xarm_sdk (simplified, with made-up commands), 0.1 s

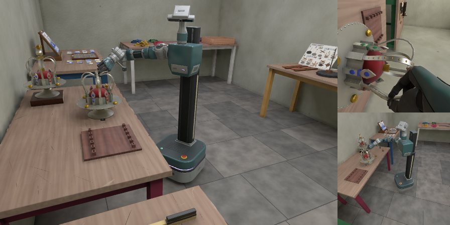R 595 -275 947, 73 -42 -54, 56 82 11, 0, tips 13 39 123, 17 52 125, 7 45 63, -10 43 56, -22 41 51. Base. Camera 1491 823 1308, -77 -49 -40, -55 84 3
arm.set_servo_cartesian([594.9, -275.4, 947.4, 168.5, 56.3, 136.2])
arm.set_gripper_position(0)
arm.move_thumb(13.2, 39.1, 123.5)
arm.move_index(16.6, 52.2, 124.8)
arm.move_middle(6.7, 44.6, 62.6)
arm.move_ring(-9.8, 43.4, 55.8)
arm.move_little(-21.7, 41.4, 50.9)
base.move(0.0, 0.0, 0.0)

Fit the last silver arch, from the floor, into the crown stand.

arm.set_servo_cartesian([595.1, -275.1, 941.3, 168.9, 55.9, 136.6])
arm.set_gripper_position(4)
arm.move_thumb(21.2, 61.1, 114.4)
arm.move_index(21.5, 29.0, 113.0)
arm.move_middle(6.7, 44.6, 62.4)
arm.move_ring(-9.9, 43.5, 55.4)
arm.move_little(-21.4, 41.4, 51.0)
